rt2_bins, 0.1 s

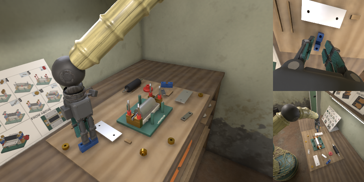R 869 1 74, 1 1 -100, -93 37 0, 36. Base. Camera 519 302 464, 38 -79 -48, -91 -40 -5

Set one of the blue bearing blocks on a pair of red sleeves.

0 128 128 122 128 128 128 173 128 128 128
